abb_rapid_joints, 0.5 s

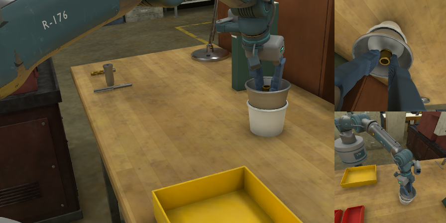R joints 9 73 39 1 48 -1, 873 -129 120, 34 -4 -94, 15 99 1, 23. Torso joints 322. Camera -52 -330 491, 80 42 -42, 43 -90 -7
MoveAbsJ [8.9,73.1,38.5,0.7,48.1,-0.7], vmax, fine, tool0;
g_MoveTo 23.5;
Set_torso [322.3];

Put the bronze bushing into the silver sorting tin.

MoveAbsJ [8.9,74.1,38.4,0.7,47.1,-0.8], vmax, fine, tool0;
g_MoveTo 33.6;
